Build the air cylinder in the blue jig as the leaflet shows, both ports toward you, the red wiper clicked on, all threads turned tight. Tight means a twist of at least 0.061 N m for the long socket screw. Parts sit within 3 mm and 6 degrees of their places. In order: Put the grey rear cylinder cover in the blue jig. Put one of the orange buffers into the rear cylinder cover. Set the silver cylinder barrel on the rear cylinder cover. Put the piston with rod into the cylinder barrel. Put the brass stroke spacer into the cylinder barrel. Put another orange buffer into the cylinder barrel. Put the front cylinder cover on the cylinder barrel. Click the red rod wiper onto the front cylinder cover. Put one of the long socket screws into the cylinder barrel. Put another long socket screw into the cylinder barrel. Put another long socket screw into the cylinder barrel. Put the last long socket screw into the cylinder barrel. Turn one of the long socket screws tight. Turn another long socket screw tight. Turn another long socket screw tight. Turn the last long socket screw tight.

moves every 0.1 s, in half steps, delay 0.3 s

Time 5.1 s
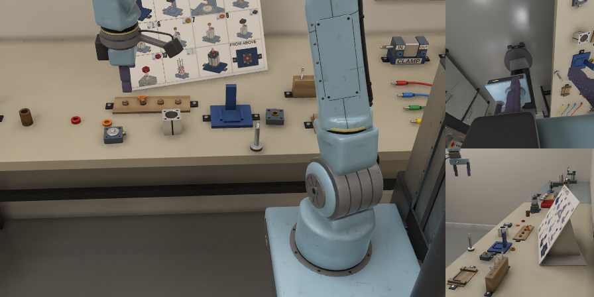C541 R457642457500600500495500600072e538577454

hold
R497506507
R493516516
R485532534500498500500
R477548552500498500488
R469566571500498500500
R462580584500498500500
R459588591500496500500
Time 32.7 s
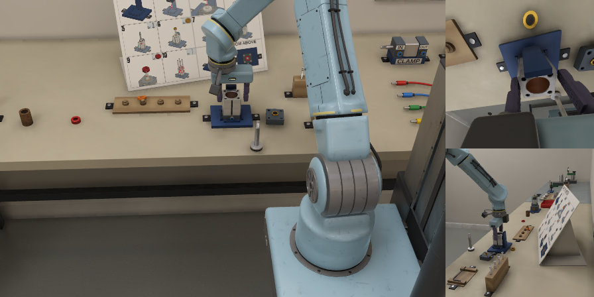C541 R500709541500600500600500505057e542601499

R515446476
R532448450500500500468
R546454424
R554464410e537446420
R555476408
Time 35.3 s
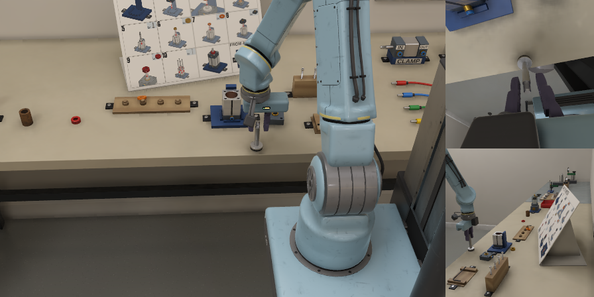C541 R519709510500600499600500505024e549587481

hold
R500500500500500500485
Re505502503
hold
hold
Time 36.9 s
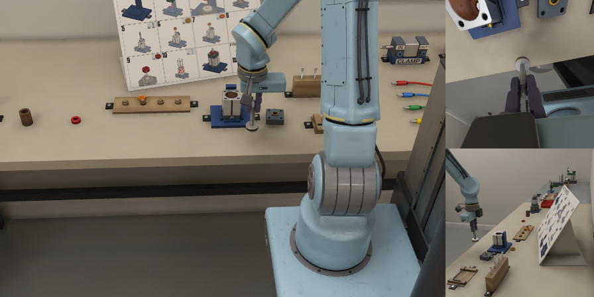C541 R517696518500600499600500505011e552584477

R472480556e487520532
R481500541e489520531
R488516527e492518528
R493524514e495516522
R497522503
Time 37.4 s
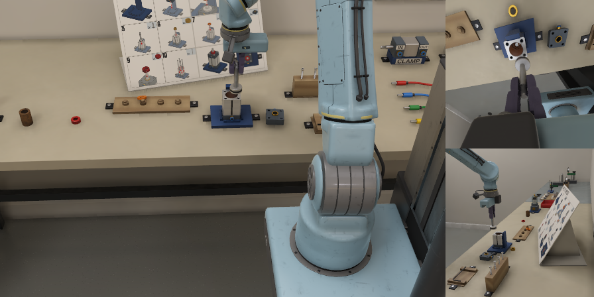C541 R506684539500600499600500505011e550589486

R500512500
hold
hold
hold
hold
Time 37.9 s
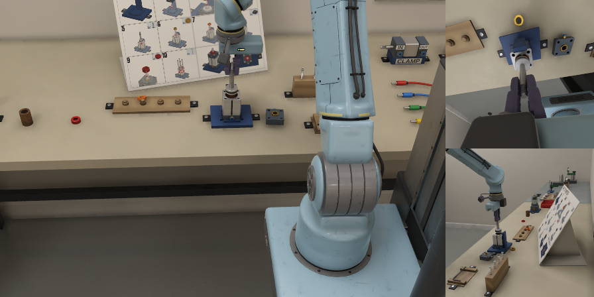C541 R505689541500600499600500505011e549592490

R500504498
R500506498502500500500
R500506500
R500506500
R500506500
R500506500
R500506500
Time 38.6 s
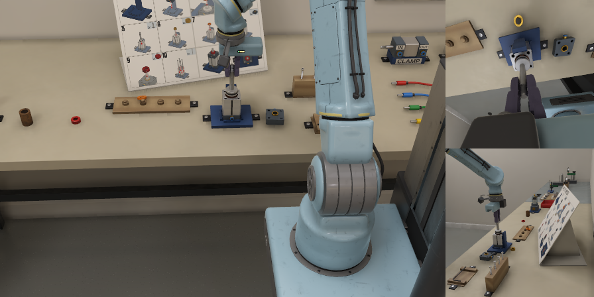C541 R505690541500600500600500505011e549592490

R500508500
R500510500
R500512500
R500510500
R500510500
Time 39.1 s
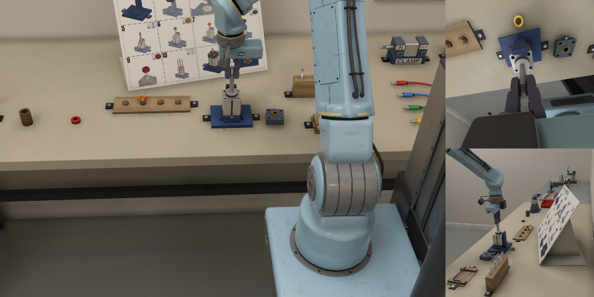C541 R505691541500600500600500505011e549593490

R500510500
R500512500
R500512500
R502510500
R500510500
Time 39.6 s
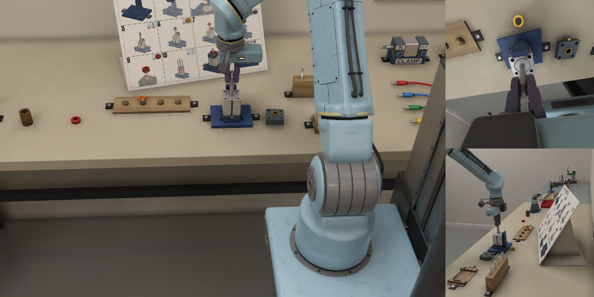C541 R505695541500600500600500505011e548594492

R500510500
R500512500
R500512500
R500510500
R500508500
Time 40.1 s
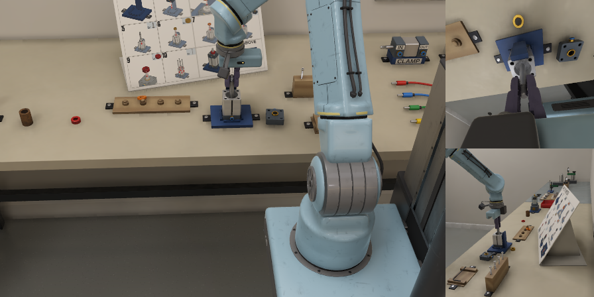C541 R505698541500600500600500505011e547595494

R500508500
R500508500
R500506500
R500508500
R500500500
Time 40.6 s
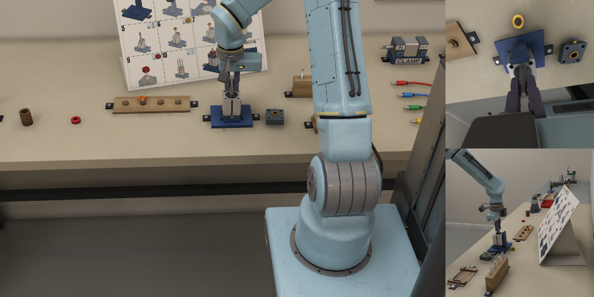C541 R505701541500600500600500505011e547596495

hold
hold
R500500500
hold
R500500500500500500510
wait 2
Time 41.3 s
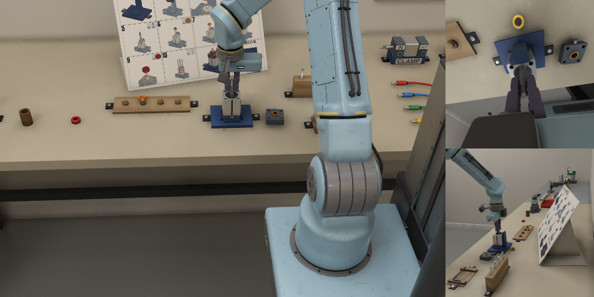C541 R505701541500600500600500505011e547596495

hold
hold
R498500500
R496496501
R496486499
R498474498
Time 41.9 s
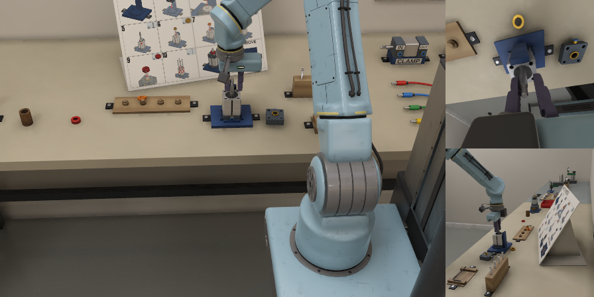C541 R505701541500600500600500505021e547596495

R500456500500498500500
R500442502500492500500
R501446504496474501500
R504456509494450501500
R507476515492428502500e529512518
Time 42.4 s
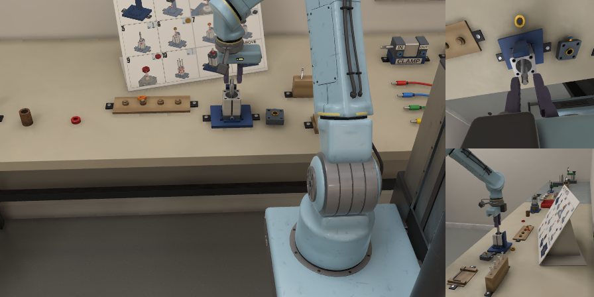C541 R505693541500600500600500506021e547594492

R508488517490416502515e532522532
R506500519489410505500
R506508519490408508500
R508514517490408510500
R508516517490410510500e525538539
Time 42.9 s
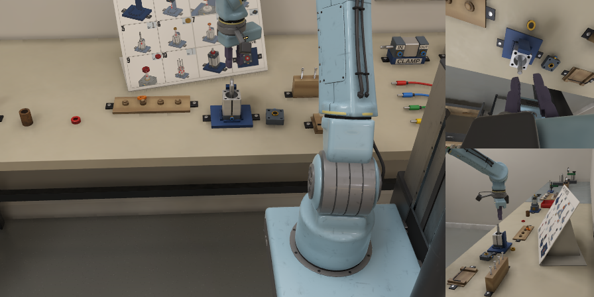C541 R506685544500600493580504560021e553594493

R506520519490410512500e526542541
R506524519491410514500e524544542
R508528517491410516500
R508530517490412519500
R506532517490410521500
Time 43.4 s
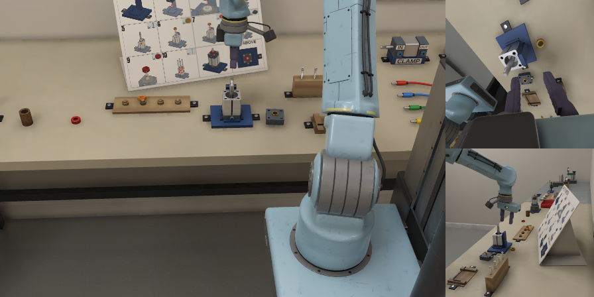C541 R508690550500598482496518598036e561607506

R506536517491412523500
R508542517491412523500e517560539
R508548519491414525500
R506554517491418525500
R505558513491428523500
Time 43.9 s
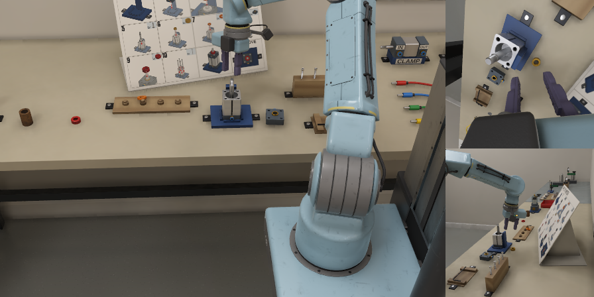C541 R510699554499596473422516561036e566620516

R505556511494448518500
R504550507497466513500
R500536502499484506500
R498528502500494502500
R500518500
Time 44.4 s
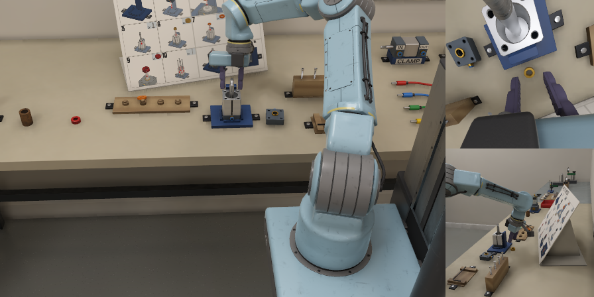C541 R511713558499594466400502509036e567633523

hold
hold
R500500502
hold
R500508500
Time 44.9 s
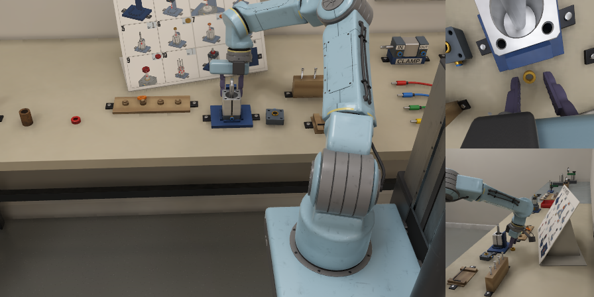C541 R511718558499594466400501504036e567637525

R500516502498500500500e504520507
R500522502
R500522502500500500490
R496514501
R492504500
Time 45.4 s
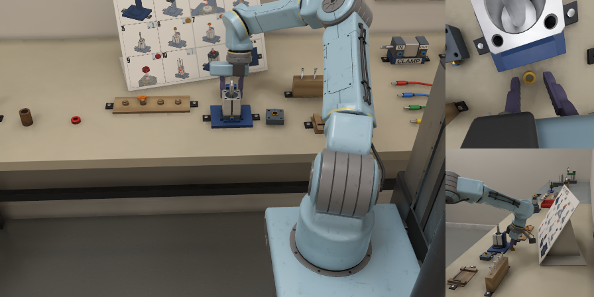C541 R511721558499594465400500504036e567639525

R494500499
hold
R500500500500500500474
hold
hold
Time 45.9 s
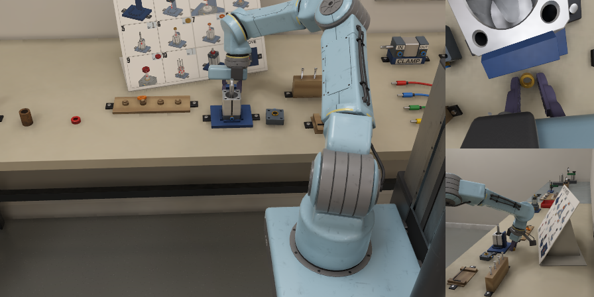C541 R510723558499594466400501504026e566641526

hold
hold
hold
R500486500
R500470500
R500444498
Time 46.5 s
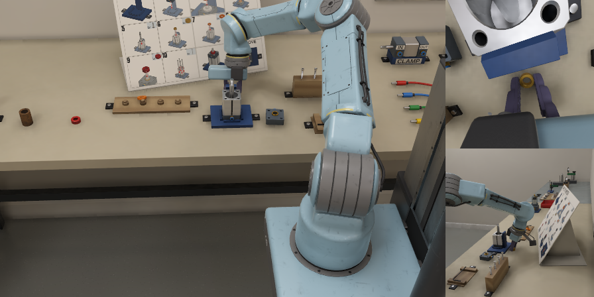C541 R510723558499594466400501504021e566641526

R499420494
R498398482500504500500e510438471
R498390466498506500500
R498404453498506500500
R496424446500506500500
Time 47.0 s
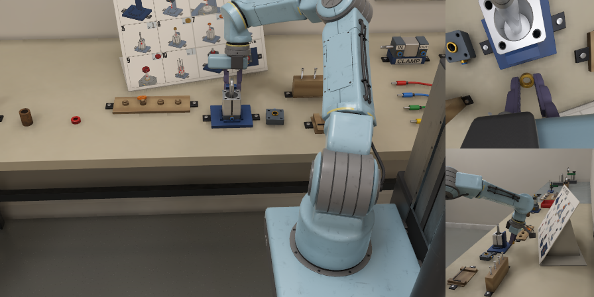C541 R510711558499594466400500504021e566633523

R498448447500506500500
R498468453498506500500
R498486462498506500500
R498502472
R499512486e509506502
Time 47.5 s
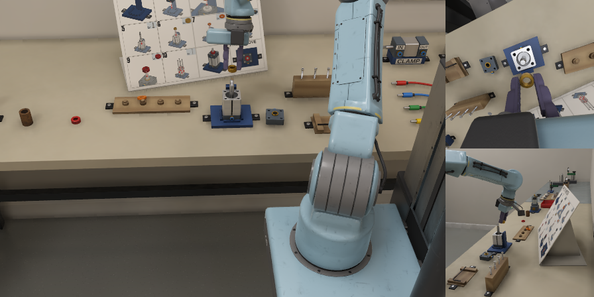C541 R510688546497594466400500510021e571616513

R499518496
R500514500
hold
hold
hold
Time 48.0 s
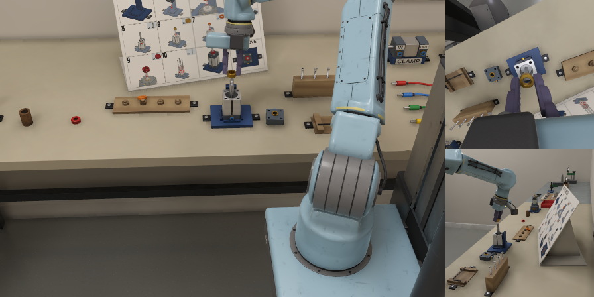C541 R509689539496594465401500512021e573615511

hold
R500504502500502500500
R500506502
R500506502
R500506502502500500500
R500506502
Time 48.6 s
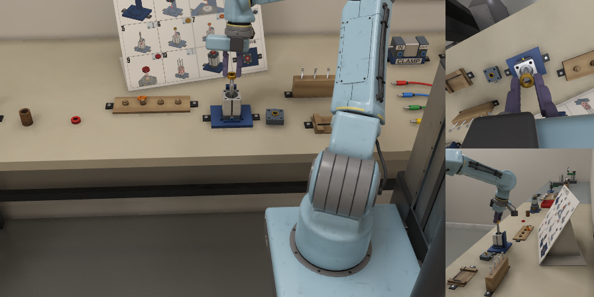C541 R509690540495594465401500513021e573615511

R500506500
R500508500
R500508500
R500510500
R500510500
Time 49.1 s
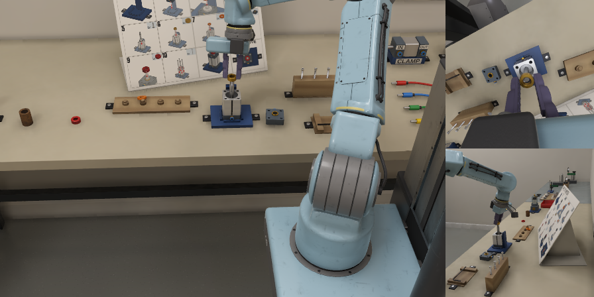C541 R509692540496594466401500513021e573615512

R500510500
R502512498
R502512498
R500512500
R498512502
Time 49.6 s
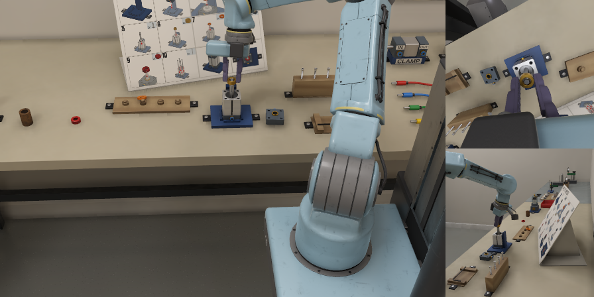C541 R509694540496594466401500513021e573617513

R500512500
R500510500
R500510500
R500512500
R500512500
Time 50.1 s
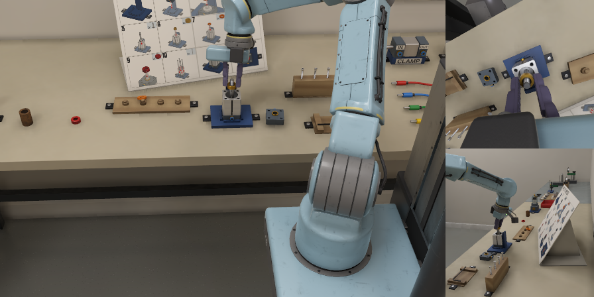C541 R509698540496594466401500513021e573618514

R500510500
R500510500
R500512500
R500512500
R500510500500500498500
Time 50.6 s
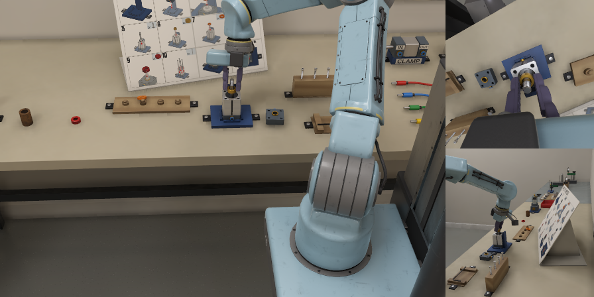C541 R509701540496594466401500513021e573620515

R500508500
hold
hold
hold
R500500500500500500510
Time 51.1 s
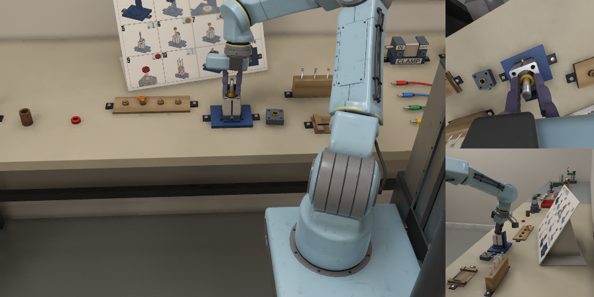C541 R509703540497594466401501513021e573621516

hold
hold
hold
R502498500
R504496499
R504488499
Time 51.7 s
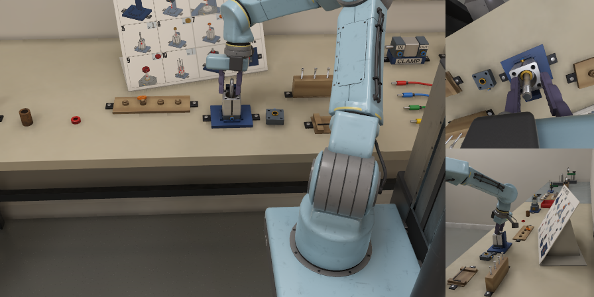C541 R509703540496594466401501513031e573621516

R502478500
R500458500
R498438500500502500500
R486428503501514496500
R471434507501532487500
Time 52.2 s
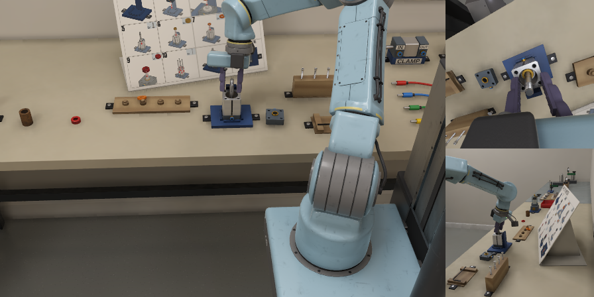C541 R510701540496594466401501513031e573619515

R453452511502550481500e453478490
R438472516503568475500e438488498
R431488520504580472503e427496502
R422502520506584472500e421502503
R426512519506584474500e421510505
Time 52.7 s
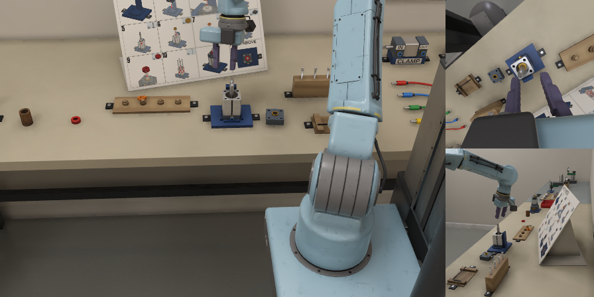C541 R504684541497595468407509536031e566611509

R427520521506584474500e421516505
R426524519509586475500e421522505
R424528519509586475500
R424532519507586478500
R427536521508586480500
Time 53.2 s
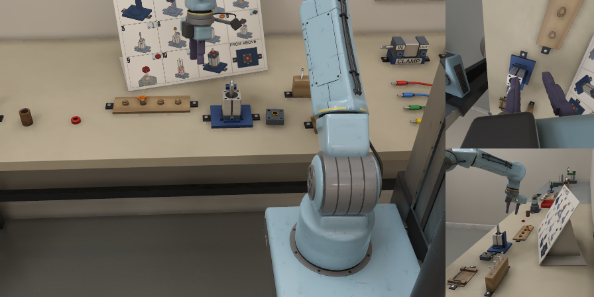C541 R484685547499597474463524590034e545612511

R427538521510586481500
R424540519510588481500
R426544519510586481500e420560500
R429548520511586483500
R432552517510582488500
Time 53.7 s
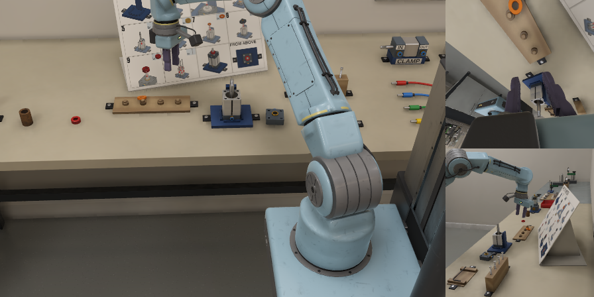C541 R464694552502598482545515588034e523622511

R440550514508570490500
R456544512506552492500
R471542509505532495500
R487534505503518497500
R497528503
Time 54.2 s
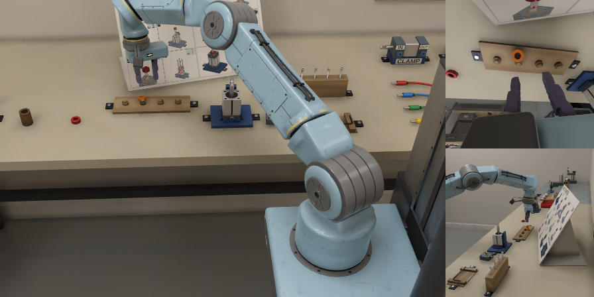C541 R444708557505599488596498527034e499643509

R500520500
hold
hold
hold
R500508500500500502500
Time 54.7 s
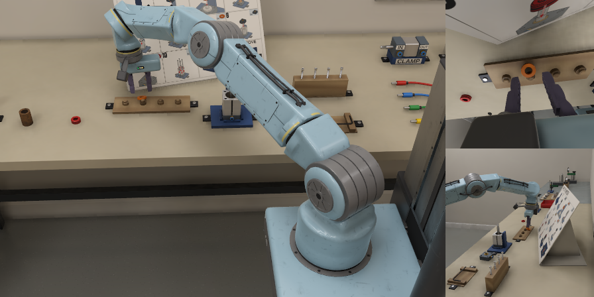C541 R441716558506599490599496516034e497649509

R500518500501500504500
R502522500
R502520500502500500495
R502512502
R504504501
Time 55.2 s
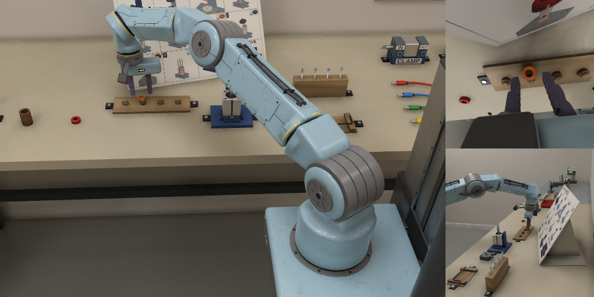C541 R441719558504599490599498516034e498648510

hold
hold
hold
R500500500500500500471
hold
